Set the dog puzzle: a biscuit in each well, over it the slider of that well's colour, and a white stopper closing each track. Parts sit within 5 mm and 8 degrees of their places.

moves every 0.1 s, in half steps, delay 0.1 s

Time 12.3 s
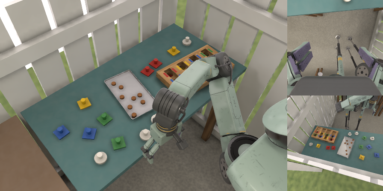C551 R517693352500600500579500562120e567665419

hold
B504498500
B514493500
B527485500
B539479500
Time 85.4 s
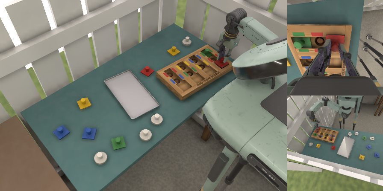C551 R604727501500600500560500420021e653682426

R500520500
R500512503
R494506510
R483502523
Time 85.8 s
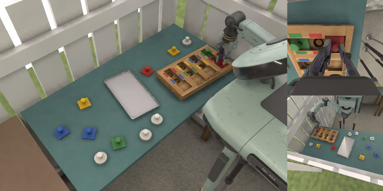C551 R604731501500600500560500420021e653684426

R472500536
R464500546
R467500542
R478500529
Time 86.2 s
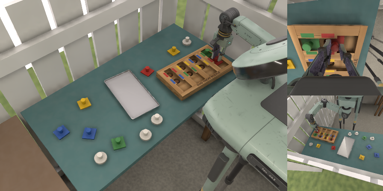C551 R597731509500600500560500420021e648683436

R490498515
hold
hold
hold
R500500500500500500510
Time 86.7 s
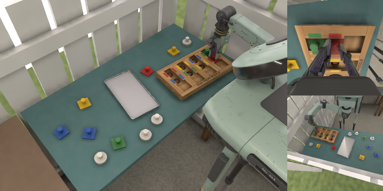C551 R596731511500600500560500420021e646683438

R500502500500500500507
hold
hold
R500494500500500500508
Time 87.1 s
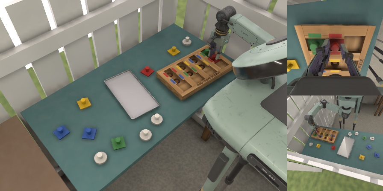C551 R595731511500600500560500420028e647683438

R500486500
R495478496500504500500
R488476490500508500500
R470476477500510500500
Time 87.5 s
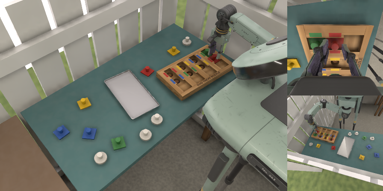C551 R595729511500600500559500419036e646682438

R447478460500512500500
R426482445500512500500
R414486438500512500500
R408488432499512502500
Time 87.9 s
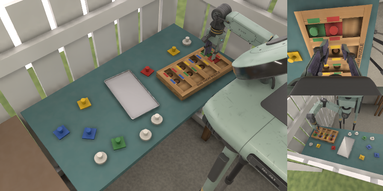C551 R585724504500600501552500415036e645678437

R406492431499512502500
R406496431499512502500e473468514
R408500432499510502500e468486528
R406500431499510502500e466502540
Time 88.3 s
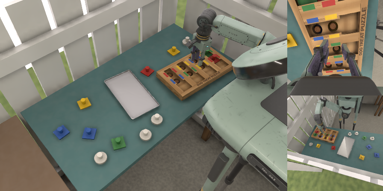C551 R566722489500600501545500410036e640672439

R403502431499512502500e458504546
R405504430499512502500e452510554
R406504431499512502500e445504553
R406504431499512502500e435504555
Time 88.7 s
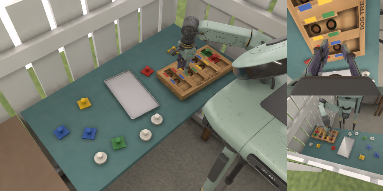C551 R544723473500600500536500407036e629672452

R408504432499512502500e426502553
R405506430499512502500e418496551
R405506430500512500500e405502553
R408506432502512501500e402506548
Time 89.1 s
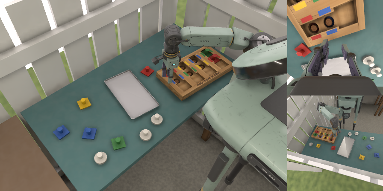C551 R527724461500600500529500404036e616672460

R409506434500512503500e394516544
R408506432499512502500e391504533
R406508431499510502500e383506527
R406508431499510502500e379510518
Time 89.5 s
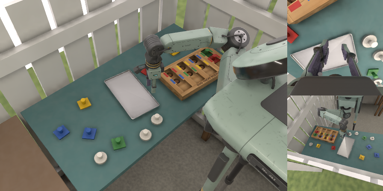C551 R505725444501600500520500402036e587673470

R406506431499512502500e381502507
R408506432500512503500e382506500
R406506431500512503500e382514494
R406508431499512502500e382508481
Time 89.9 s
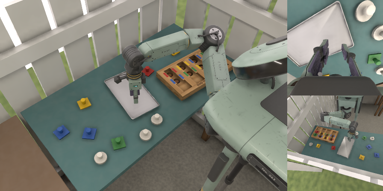C551 R485726430500600500512500401036e561675471

R408508432499512502500e390498469
R408506432500512503500e396492462
R408506432500512503500e397494455
R407504434500512503500
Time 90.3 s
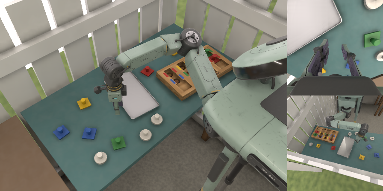C551 R468728417501600500504500400036e544674465

R405504433500512503500
R410504437500510503500
R420504443499510502500
R441504458499510502500
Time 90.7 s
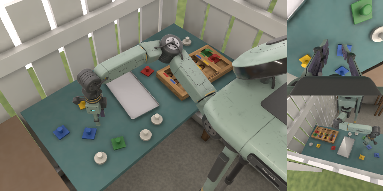C551 R447729401500600500495500400036e520674450

R459502474
R478502486
R490500497502502501500
hold
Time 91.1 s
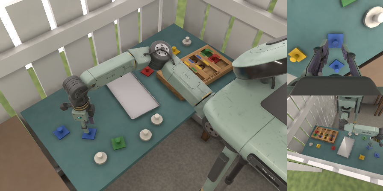C551 R440730396500600500491500400036e515675446

hold
hold
hold
R500518500
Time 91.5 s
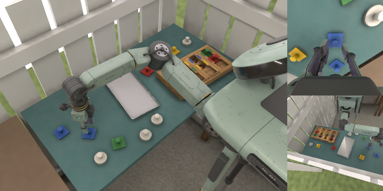C551 R439730396500600501490501400036e514674445

R501536498
R503538500
R502528501497500500481
R500516500
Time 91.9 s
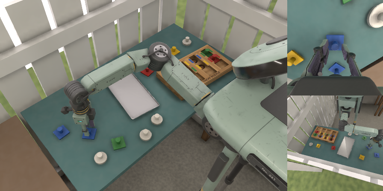C551 R439736396500600500490500400036e514677447

R500508500500500500500
R500502500
hold
hold
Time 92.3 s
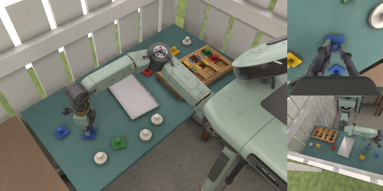C551 R439737396500600500490500400022e514678447

R503498503
R518490510500498500494
R537482524
R564478541500492500500
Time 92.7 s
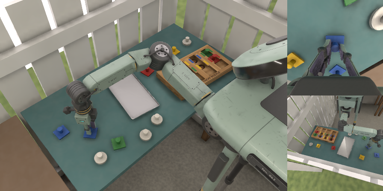C551 R442736397500600500491500400022e515677448

R585478554500488500500
R596480560500486497500
R600482561500486497500
R599484560500486497500
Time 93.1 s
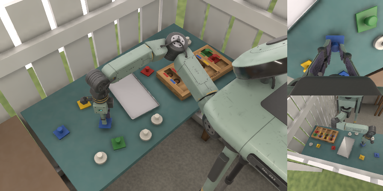C551 R462731410499600500500500400021e536673462

R600484561500486497500
R597484561500486497500e605510540
R596486560500486497500e605518534
R599488563500486497500
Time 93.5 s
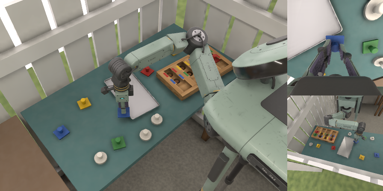C551 R480728421499600500509500400021e553674468

R597488561500486497500
R599488563501486498500
R597488561501486498500
R597490561500486497500
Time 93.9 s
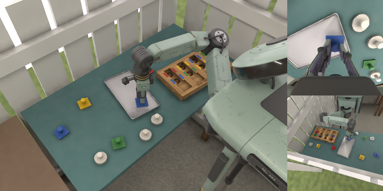C551 R503726436499600501520501402021e584680473

R596490560500486497500e619508480
R596492560500486497500e625496467
R597490561501486498500e624490453
R597492561498484499500e616502449
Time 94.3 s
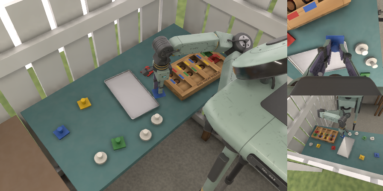C551 R523724448499600500530500405021e610681467

R597494561498484499500e611498440
R596496560501486498500e601488431
R596496560501488498500e592492429
R597496561501486498500e582496428
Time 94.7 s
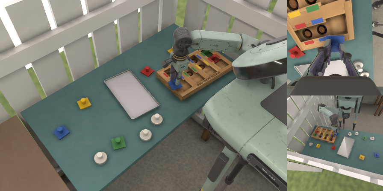C551 R541723459499600500539500408021e627681457

R597498561500486497500e571500432
R597500561501486498500e559494430
R596502560501486498500e550496435
R596504560501486498500e544508445
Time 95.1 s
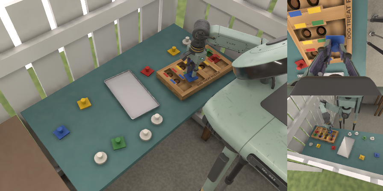C551 R561723472499600500548500412021e643680442

R594508559500486500500e534498448
R587512555500486500500e526498457
R573512546501486498500
R552512534501490498500
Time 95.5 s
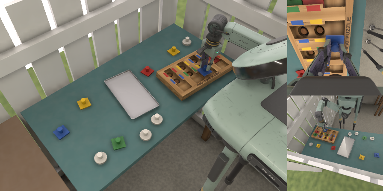C551 R580724484499600500557500418021e650681431

R530510520501494498500
R514506509
hold
hold
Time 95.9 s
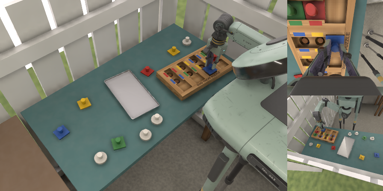C551 R586726488500600500560500420021e652684429

hold
R497502500
R497508500500502500500
R500518500
R500522500
R500520500
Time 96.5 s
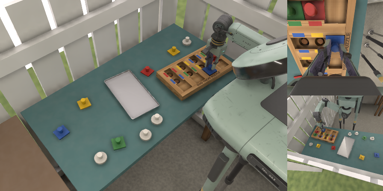C551 R586728488500600500559500419021e653684429

R499512502
R492506512
R481500526
R464500548
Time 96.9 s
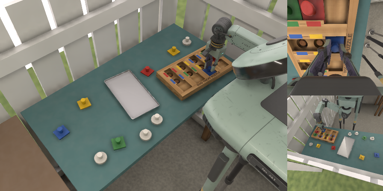C551 R585731489500600500559500419021e651686432

R449500567
R443500577
R443498577
R457500558
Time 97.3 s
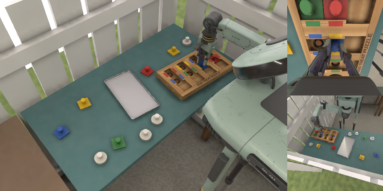C551 R576731501500600499559499419021e643685443

R472500536
R487498518
hold
R500500500
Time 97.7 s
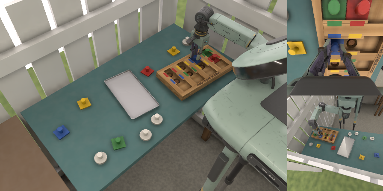C551 R570731510500600500559500419021e636684450

hold
R500500500500500500510
R500500500500500500506
hold
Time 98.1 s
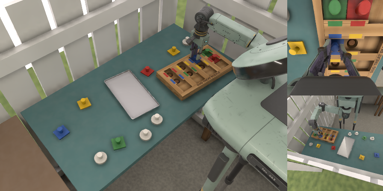C551 R570731510500600500559500419023e636684450

hold
R500498500500500500509
R499486502
R495474506
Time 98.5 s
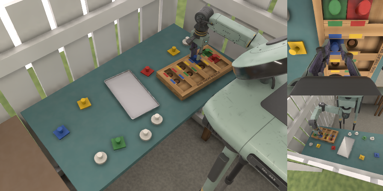C551 R570731510500600500559500419029e636684450

R479470519500498500500
R462474533500496500500
R446482548500496500500
R435490558500496500500
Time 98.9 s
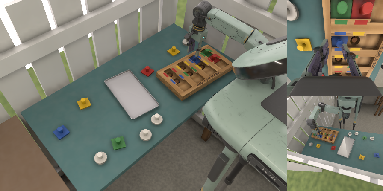C551 R564725515500600500561500420037e628681456

R430500564500496500500
R430512564
R438520558503496500500
R446524548503496500500
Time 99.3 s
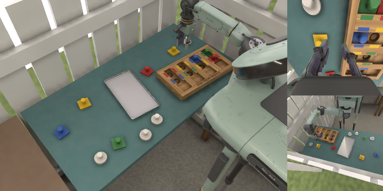C551 R552725526500600499562499422037e615681465

R460522535
R476516522
R491510511
R497504503
